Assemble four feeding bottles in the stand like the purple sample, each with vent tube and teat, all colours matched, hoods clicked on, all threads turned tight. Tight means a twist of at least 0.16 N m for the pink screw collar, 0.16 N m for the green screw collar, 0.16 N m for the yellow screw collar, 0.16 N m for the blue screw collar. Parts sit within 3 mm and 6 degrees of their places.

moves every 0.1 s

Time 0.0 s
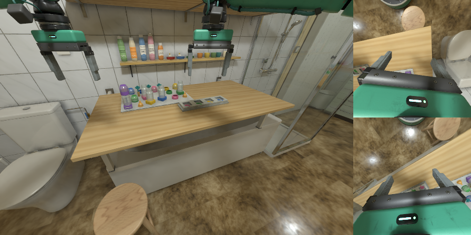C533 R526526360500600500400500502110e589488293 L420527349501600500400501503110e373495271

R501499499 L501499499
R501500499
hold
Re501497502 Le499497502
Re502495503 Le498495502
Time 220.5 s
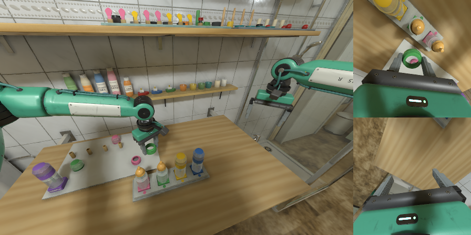C533 R593574358500600500413500549110e642522277 L472603340500600500432500426052e384531312

L530480467500484499500e521480505
L528490469500484500500e523482506
L520510478500485500500e520495509
L510528488499487500500e513508511
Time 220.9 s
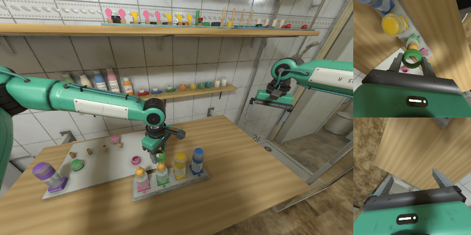C533 R593574358500600500413500549110e641522278 L483603329500600500452499413052e393524315

L503530495499491499500
L500525497500495499500
L499516498
L499509498501499500500
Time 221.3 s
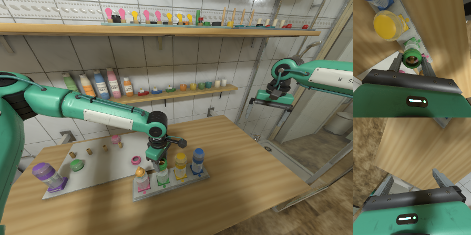C533 R593574358500600500413500549110e642522277 L483613328500600499458499409052e395529318

L499503499
hold
hold
hold
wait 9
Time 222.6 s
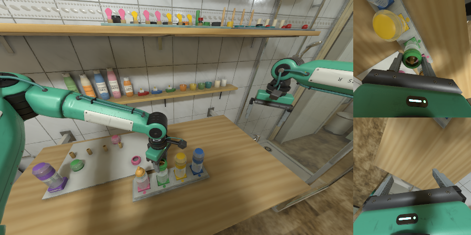C533 R593574358500600500413500549110e641522277 L483614328500600499458500409052e395529318

L499502500
L499504500
L499505499
L499505498
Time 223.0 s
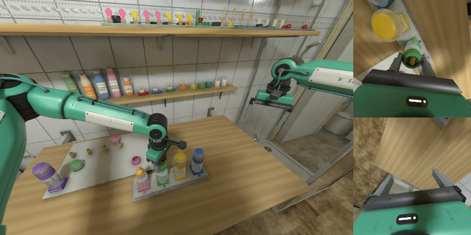C533 R593574358500600500413500549110e641522277 L483615329500600499458500409052e396530319

L500505499
L500504499
L499504499
L499503499
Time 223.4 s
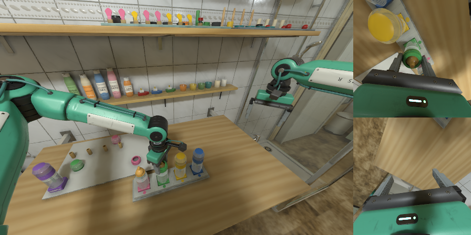C533 R593574358500600500413500549110e641522277 L483618328500600499458499409052e396531320

L499502499
hold
hold
hold
L499500499
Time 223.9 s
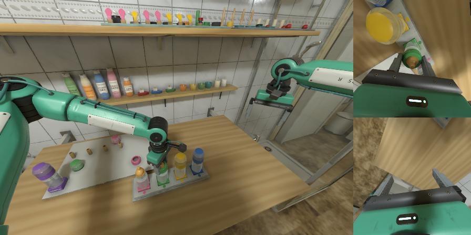C533 R593574358500600500413500549110e641522277 L483619328500600499458500409052e396532320

L499502499500504500500
L499501499500522500500e500503501
L499501499500540500500
L499501499500548500500
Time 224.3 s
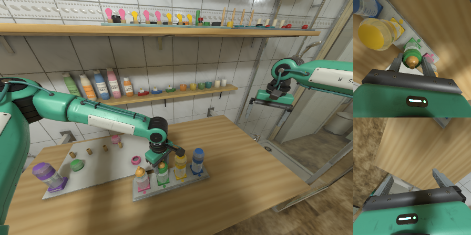C533 R593574358500600500413500549110e641522278 L483619328500600499431500427052e396533320

L499501499500550500500e499508502
L500501499500551500500
L500501498500551500500
L500501498500551500500e500508502
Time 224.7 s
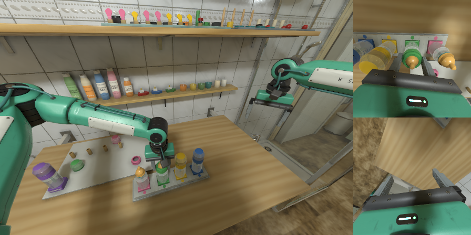C533 R593574358500600500413500549110e642522278 L483619328500600499400500496052e395536321

L499501498500551500500
L499501498499551500500e499507501
L499501498499551500500
L500501498499550500500
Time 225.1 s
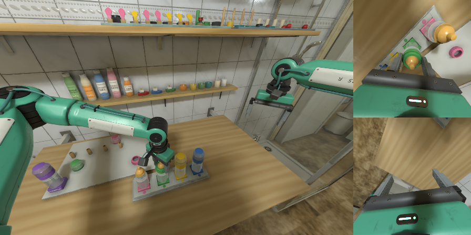C533 R593574358500600500413500549110e641522277 L483619328500600500420500560052e394538321

L499501498499550500500e500507502
L499501498499551500500
L499501498500551500500e499506501
L499501498500551500500
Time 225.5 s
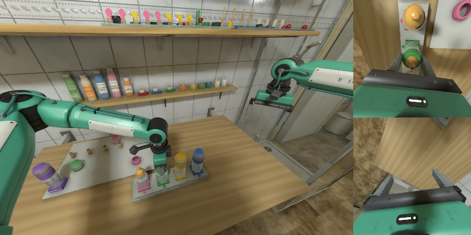C533 R593574358500600500413500549110e642522277 L483619328500600500494500600052e393541321

L499501499499550500500
L499501499499550500500e500505501
L499501498499550500500
L499501498500551500500
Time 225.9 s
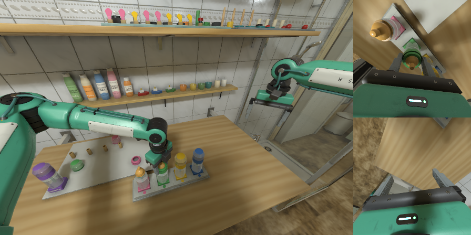C533 R593574358500600500413500549110e642522277 L483619328501600499558500582052e392543321

L499501498500551500500e501506501
L499501499499550501500
L499501499499550501500
L499501499500550500500e501504501
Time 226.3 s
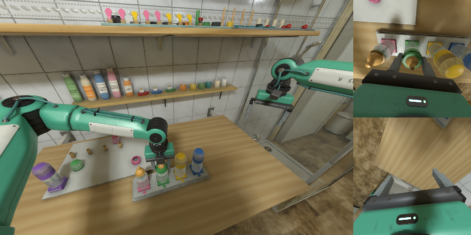C533 R593574358500600500413500549110e641522277 L483619329500600499600500508052e392545321

L499501499500550500500
L499501499500551501500
L499501499500550501500e500503501
L499501499500550500500
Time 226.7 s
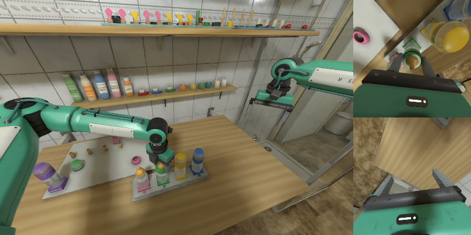C533 R593574358500600500413500549110e641522278 L483620329501600499577499436052e392546322

L499501499500547500514
L499501499500529501500
hold
hold
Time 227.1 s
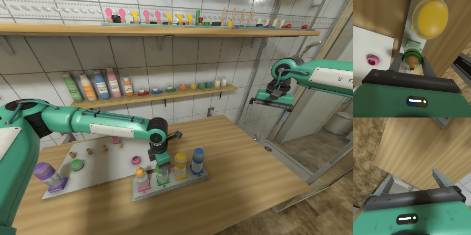C533 R593574358500600500413500549110e641522278 L483620329500600499541499409063e392548322

hold
hold
L499499499500496500500
L499499499500478500500e501497500
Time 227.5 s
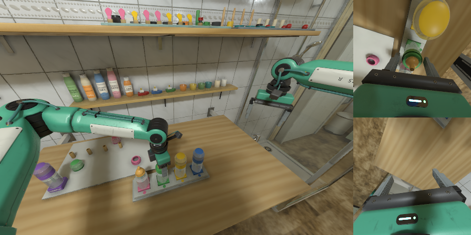C533 R593574358500600500413500549110e641522277 L483620329500600499543499410066e392548322

L499500499500459500500
L499499499501451500500e501497500
L499499499501450500500
L500499499501449500500e500495500
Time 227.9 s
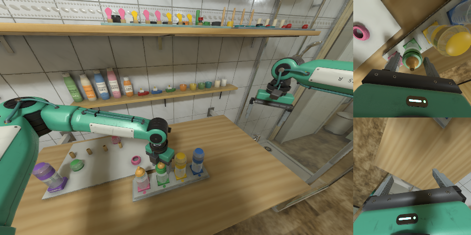C533 R593574358500600500413500549110e641522277 L483620329500600499591500459066e392546322

L500499499500449500500
L499499498500449500500
L499500499501449500500e500496500
L499500499501450500500
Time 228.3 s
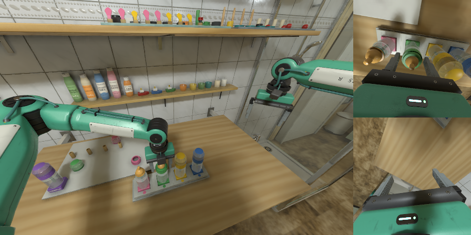C533 R593574358500600500413500549110e641522277 L483620328500600499593500536066e393544321

L499499499500450500500e501496500
L499499499500449500500
L499499499501449500500
L499500499500449500500e501496500
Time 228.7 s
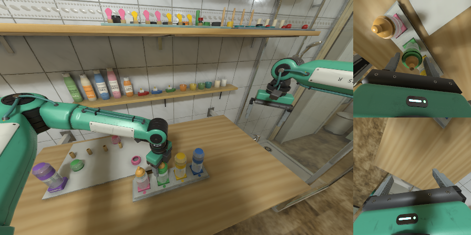C533 R593574358500600500413500549110e641522277 L483620328500600500541500591066e393543321

L499499499500449500500
L499499499500449500500
L499499499501449500500e502496500
L499499499501450500500
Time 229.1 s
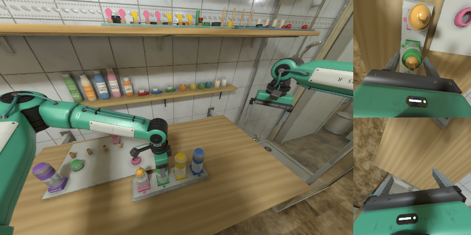C533 R593574358500600500413500549110e642522277 L483620328500600499464501593066e394541321

L500499498500450499500e501494499
L499500498500449499500
L499499499500449500500
L499499500500449500500e503495500
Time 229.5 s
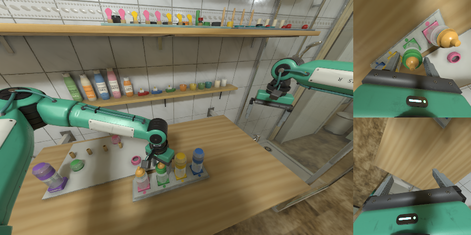C533 R593574358500600500413500549110e641522277 L483620328500600499409501541066e394539321

L499499500500450500500
L499499499500450500500
L500499498501449500500e503495500
L499499498501449500500
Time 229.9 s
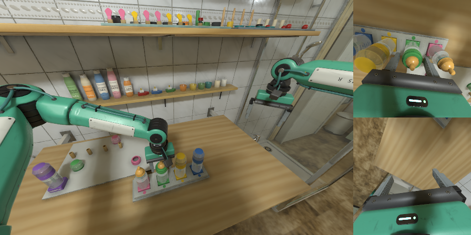C533 R593574358500600500413500549110e641522277 L483620328500600499403500474066e395536321

L499499499500450500500e503493499
L499500499500450500500
L500499499501453500500
L499499499501471499500
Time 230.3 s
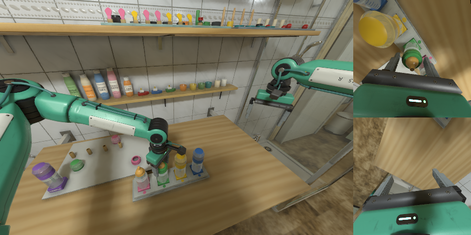C533 R593574358500600500413500549110e641522277 L483620328500600499457499410066e396533320

L499500499500490499500
hold
L499499499
L499499499500500500475
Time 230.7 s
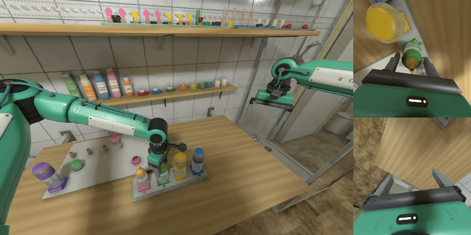C533 R593574358500600500413500549110e641522277 L483620328500600499465499406066e396533320

hold
hold
hold
L499499499500504500500
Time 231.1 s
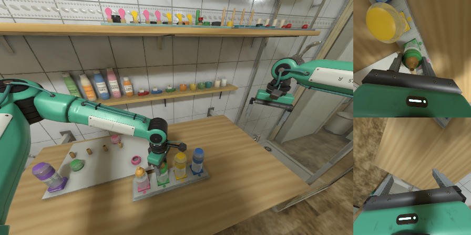C533 R593574358500600500413500549110e641522277 L483620328500600499465499406052e396533320

L499499499500522500500e501501501
L499500498500541500500
L499500498500550500500
L499500498500551500500e498507501
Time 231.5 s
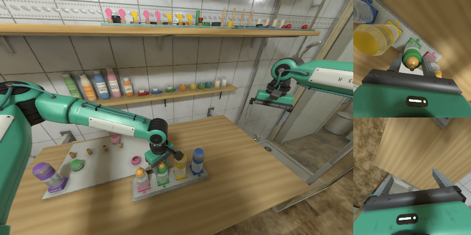C533 R593574358500600500413500549110e641522277 L483620328500600499429499429052e395535320

L499500499500550500500
L499500499500551500500
L499500499499551500500e497505501
L498500499499551500500
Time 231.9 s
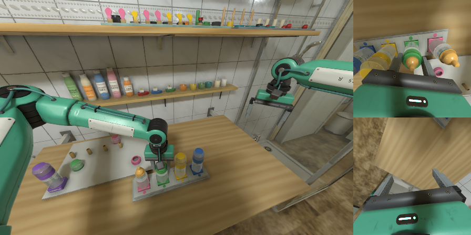C533 R593574358500600500413500549110e642522277 L483620328500600499400500510052e394537321

L499500498500551500500
L499500498500551500500e498506501
L498500499499551500500
L498500499499551500500
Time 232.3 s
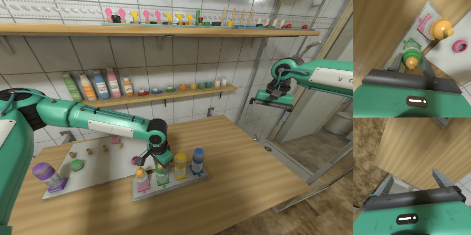C533 R593574358500600500413500549110e641522277 L483620328500600500437501578052e393540321

L498500499499550500500e500506501
L499500499500551501500
L499500499500551501500
L499500499499551500500e500504501
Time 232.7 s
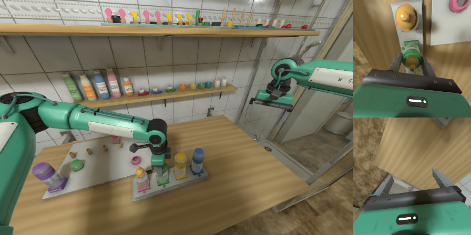C533 R593574358500600500413500549110e641522277 L483621328500600500500500600052e392543321

L499500500499551500500
L499500499500551501500
L499500499500551501500e500503501
L499500499500551500500
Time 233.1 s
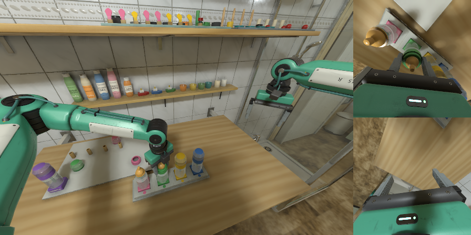C533 R593574358500600500413500549110e641522277 L483621329500600499571500571052e392544321

L499500499500551500500
L499500499500551501500e502504502
L499500499500551501500
L499500499500551501500
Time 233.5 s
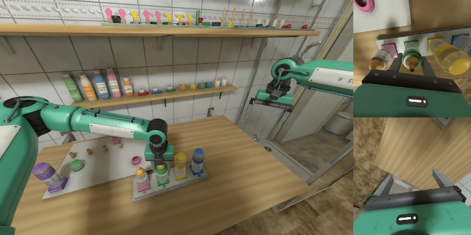C533 R593574358500600500413500549110e641522277 L483621329501600499599499489052e392546321

L499500499500550500500e502504501
L499500499500550500500
L499500499500551500500e503503501
L499500499500547500514
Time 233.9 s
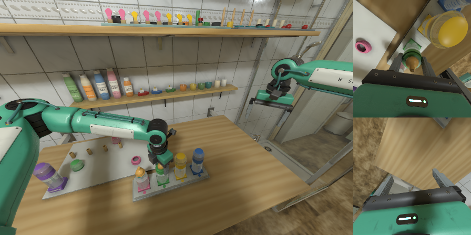C533 R593574358500600500413500549110e642522277 L483621329501600499563499422052e392547322

L499500499500529500500
hold
hold
L500499499501496500500
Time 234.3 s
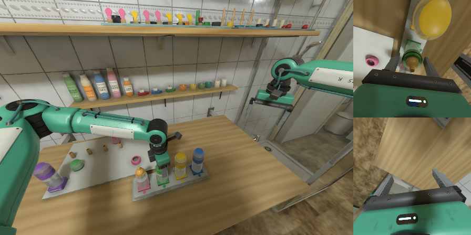C533 R593574358500600500413500549110e642522277 L483621329501600499541499409066e392548322

L500499499501479500500
L499499499500459500500e501496500
L499499499500450500500
L499499499500450500500
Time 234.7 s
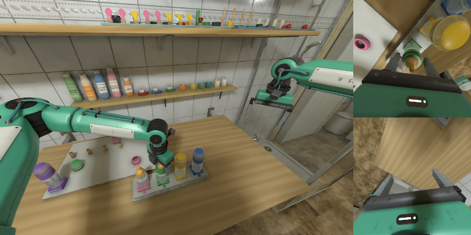C533 R593574358500600500413500549110e641522277 L483621329500600499575499434066e392547322

L499499498500450500500e501497500
L499499499500449500500
L499499499500449500500e502496500
L499500499500450500500
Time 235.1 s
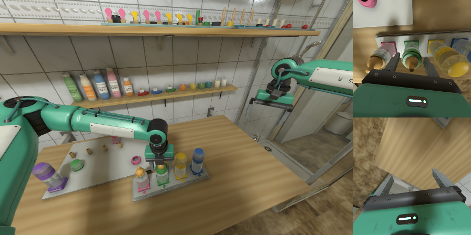C533 R593574358500600500413500549110e641522277 L483621328500600499599500516066e392545321

L499500499501450500500
L499499499501449500500e502496500
L499499498500449500500
L499499498500453500500
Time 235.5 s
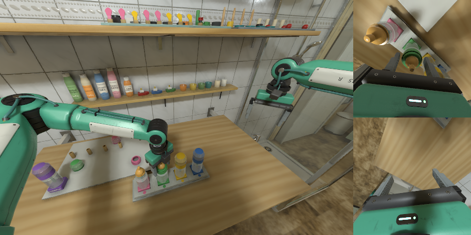C533 R593574358500600500413500549110e641522277 L483621328500600499559500581066e393544321

L498500499500471500500e501498500
hold
L499499499500499500500
L500499499500500500475
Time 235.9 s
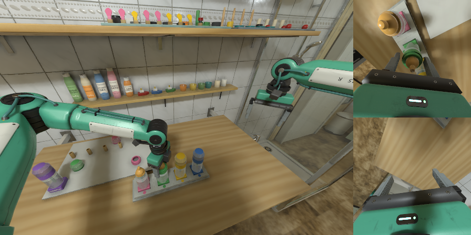C533 R593574358500600500413500549110e641522277 L483621328500600499536501593066e393543321

hold
hold
hold
L499499499500503500500
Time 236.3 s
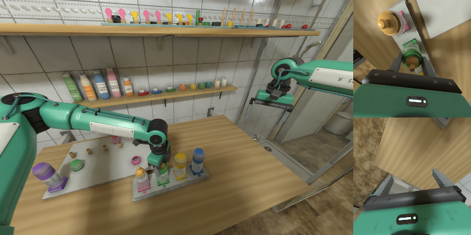C533 R593574358500600500413500549110e641522277 L483621328500600499536501593053e393543321

L499499499500520500500
L499499499500538500500
L499500499500546500500e500504501
L499500499500547500500
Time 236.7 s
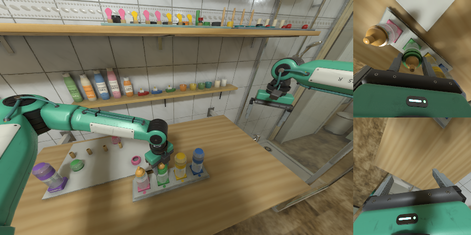C533 R593574358500600500413500549110e642522277 L483621328500600499575500566053e393544321

L499500499500546500500
L499500499500546500500e499503500
L499500499500546500500
L499499499500546500500
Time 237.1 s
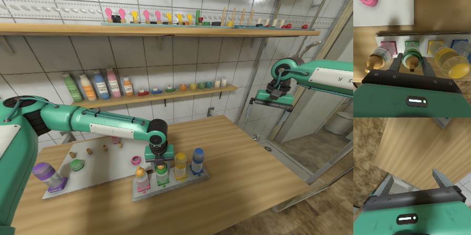C533 R593574358500600500413500549110e641522277 L483621328500600500600500501053e392546322

L499499499499544500500e501504501
L499500499500540500500
L499499498500534500500
L499499499500530500500
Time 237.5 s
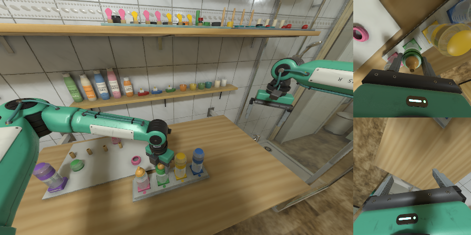C533 R593574358500600500413500549110e642522277 L483621328500600500586499448053e392547322

L499499499500526500500e500499500
L499499499500521500500
L499499499500512500500
L499499499500505500500
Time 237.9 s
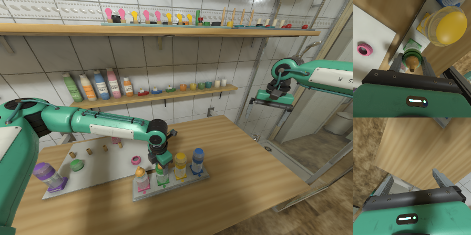C533 R593574358500600500413500549110e641522277 L483621328500600499565499424052e392547322

hold
hold
L499499499500504500516
hold
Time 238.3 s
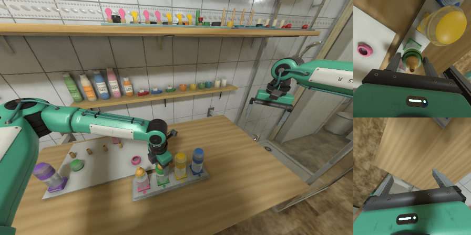C533 R593574358500600500413500549110e641522277 L483621328501600499564499423067e392547321

hold
hold
L499495499
L499486499
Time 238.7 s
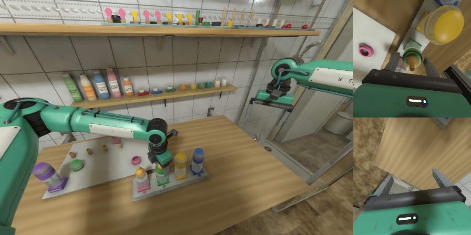C533 R593574358500600500413500549110e641522277 L483620328500600499563499422067e392547321

L499476498
L499467498500498500500
L493462500500494500500e494481492
L482459502500489500500e483479485
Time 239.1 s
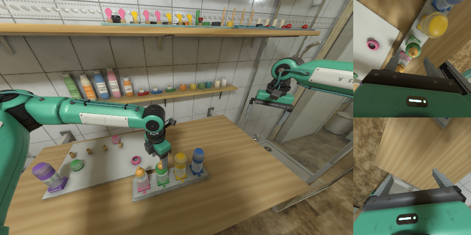C533 R593574358500600500413500549110e641522277 L482607328500600499566499425067e390540319

L468467504500486500504e473486479
L456484506500486500500e464498475
L450499508500486500500e461507473
L449509508500485500500e463512472
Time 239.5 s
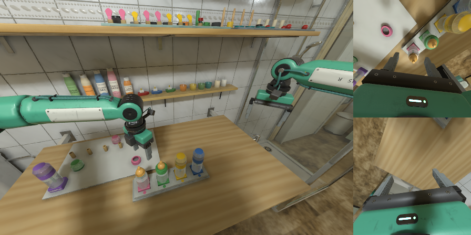C533 R593574358500600500413500549110e642522278 L462600332501600500582499443071e375538308

L450513507500485500500e465515471
L451514507500486501500e468515471
L451514507500486501500e472513471
L451514507500486500500
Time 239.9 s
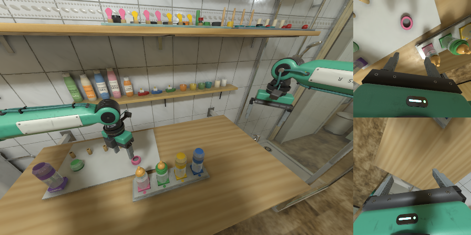C533 R593574358500600500413500549110e642522277 L440606336501600500593499463071e359544294

L451514507500486500500
L451514507500486501500
L451513507500486501500
L451514507500486500500e485509473
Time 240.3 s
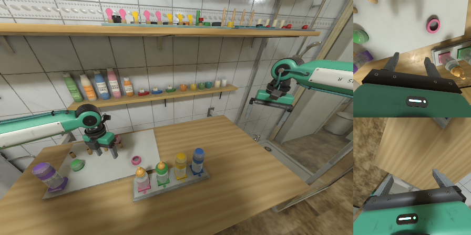C533 R593574358500600500413500549110e642522278 L418612340501600499599499484071e349551280

L452514507500486500500
L452513507500486501500
L451514507500485501500
L451513507501485501500
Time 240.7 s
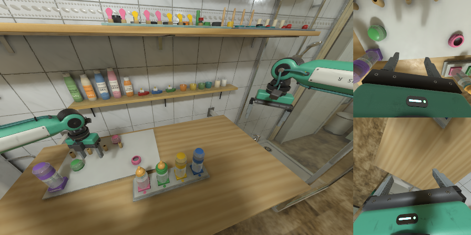C533 R593574358500600500413500549110e642522278 L397619344501600499600499507071e344555268

L451513507501486501500
L452514507500486500500
L455514507500487500500e497501490
L459513506501488501500
